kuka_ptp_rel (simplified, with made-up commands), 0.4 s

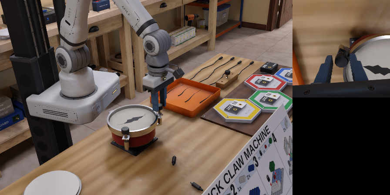R joints 18 17 117 0 46 0, 485 -137 124, 0 0 -100, -30 -95 0, 32. Torso joints 419. Base. Camera 823 -1017 673, -35 80 -48, 93 37 -5

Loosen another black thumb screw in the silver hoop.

PTP_REL {A1 0.01, A2 0.11, A3 -0.13, A4 0.02, A5 0.09, A6 47.94}
